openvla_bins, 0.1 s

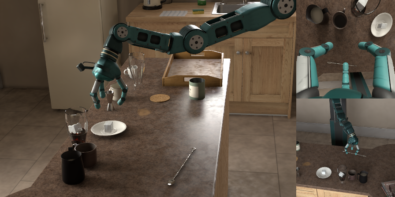R -146 6 1748, -3 89 46, 61 -35 71, 76, tips 0 -46 152, 40 23 152, -40 23 152. Camera 902, -5 -93 -37

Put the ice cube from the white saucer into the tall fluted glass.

122 127 149 125 145 140 131 128 128 128 128 128 128 128 128 128
